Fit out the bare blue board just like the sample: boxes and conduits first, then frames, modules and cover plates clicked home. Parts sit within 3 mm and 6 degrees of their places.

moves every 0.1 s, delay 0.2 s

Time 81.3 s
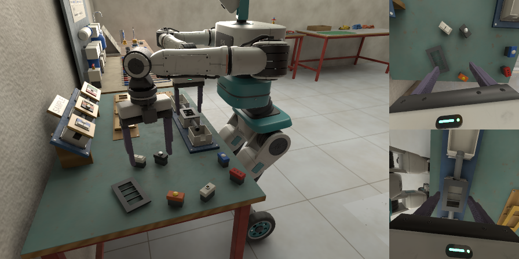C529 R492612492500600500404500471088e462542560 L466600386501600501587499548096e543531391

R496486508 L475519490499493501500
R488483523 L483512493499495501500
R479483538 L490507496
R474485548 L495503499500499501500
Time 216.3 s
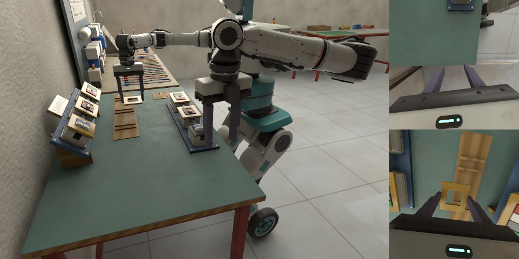C529 R427606512500600500404500471083e450546583 L516583383500600500591500542062e590532389

R550496462
R550496462
R550496461
R550496461e507494457
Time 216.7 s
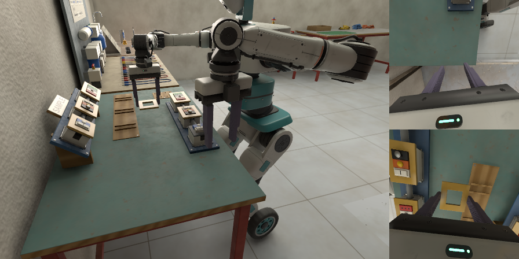C529 R448604495500600500404500471083e449546569 L516583383500600500591500542062e590532389

R550496462499499500500
R549496462
R549496462
R549496462
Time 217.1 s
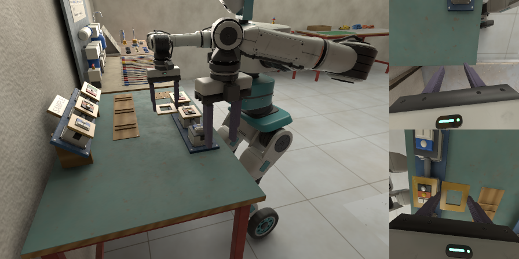C529 R471602478500600500404500471083e452543550 L516583383500600500591500542062e590532389

R546497464
R542498468
R534501474
R526504480
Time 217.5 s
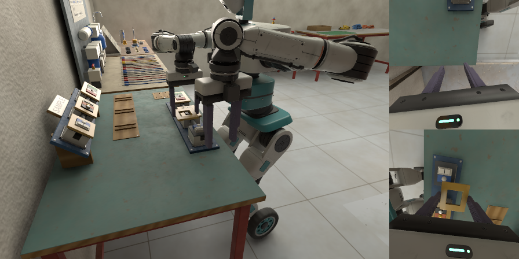C529 R492600462500600500404500470083e462542530 L517583383500600500591500542062e590532389

R516506487
R508506493
R503504498
hold
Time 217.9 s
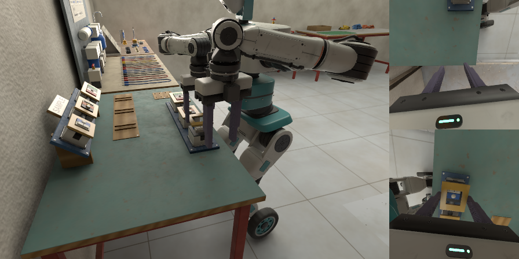C529 R504602453500600500404499470083e470542520 L517583383500600500591500542062e590532389

R499500500
hold
hold
hold
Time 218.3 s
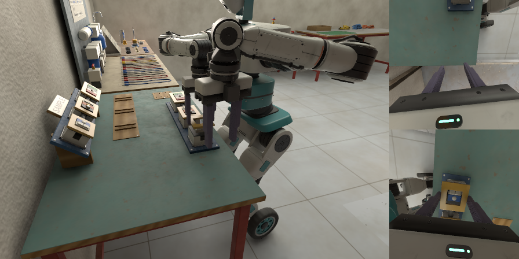C529 R504603452500600499404500470083e471542519 L517583383500600500591500542062e590532389

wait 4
R500502500
R499506500501500500500
R498509500
R499511500
R500513500
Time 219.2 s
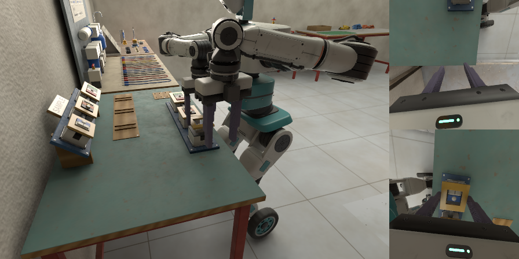C529 R504604452500600500405500470083e471543519 L517583383500600500591500542062e590532389

R500513500
R500512500
R500512500
R500513500
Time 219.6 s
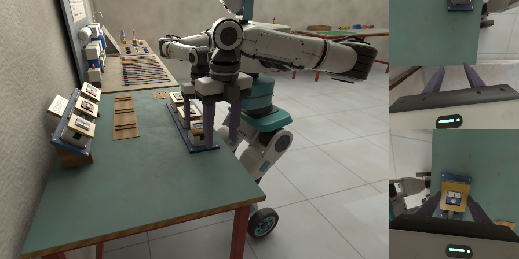C529 R504609452500600500404500470083e471545519 L517583383500600500591500542062e590532389

R500517501
R500519501
R499520501
hold
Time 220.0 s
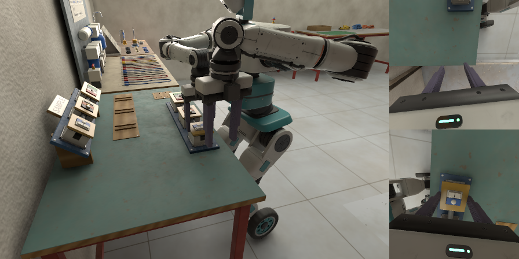C529 R504611452500600500404500470083e471546519 L517582383500600500591500542062e590532389

hold
R500510501501501500517
R500502501
R500501501
R500500501
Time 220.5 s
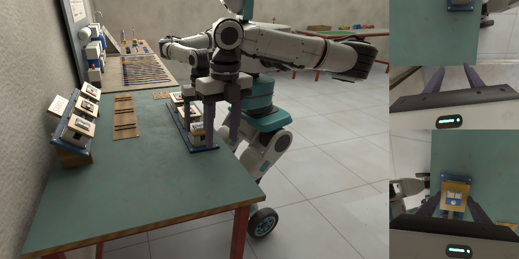C529 R504611452500600500404500470083e471546519 L517583383500600500591500542062e590532389

hold
hold
hold
R500499500
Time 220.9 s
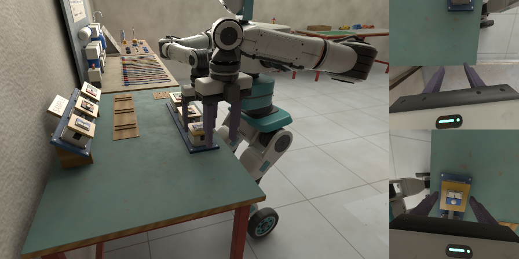C529 R504611452500600500404500471100e471546520 L516583383500600500591500542062e590532389

R500493500
R499485500
R499472501
R497461504
R492457512e493474510
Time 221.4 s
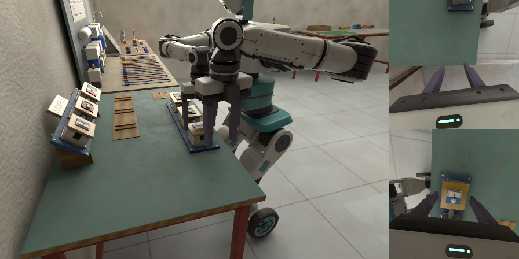C529 R504609452500600500404500471100e471544519 L516583383500600500591500542062e590532389

R486461521e487472519
R482471527e483478526
R480480529
R482488526
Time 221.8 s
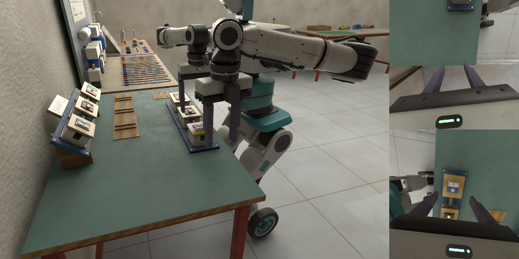C529 R500590457500600500404500471100e467534524 L517583383500600500591500542062e590532389

R486493521e488493522
R491497515e493490516
R494498509e497491509
R497499504e499495504
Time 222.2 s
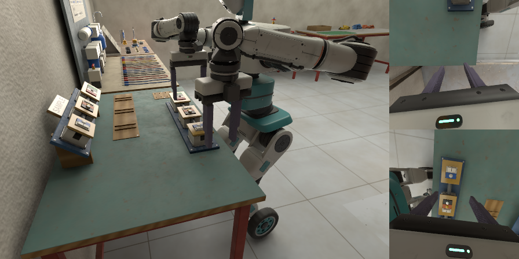C529 R493584467500600500404500471100e460529535 L516583383500600500591500542062e590532389

hold
hold
hold
hold
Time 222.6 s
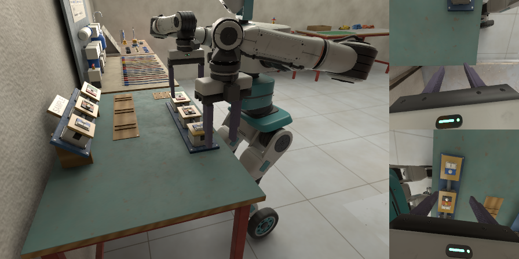C529 R491583471500600500404500471100e460527538 L517583383500600500591500542062e590532389

hold
hold
hold
hold
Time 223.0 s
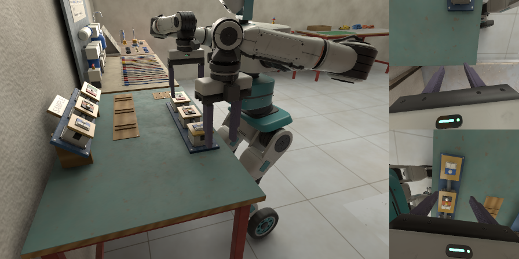C529 R491583471500600500404500471100e460527538 L517583383500600500591500542062e590532389

hold
hold
hold
hold
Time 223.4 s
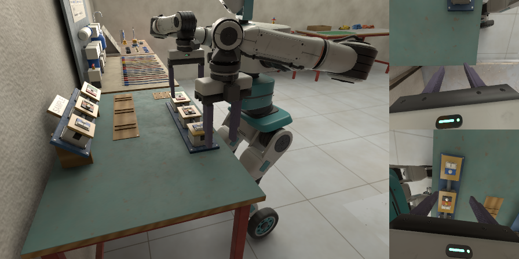C529 R491583471500600500404500471100e460527538 L517583383500600500591500542062e590532389

done
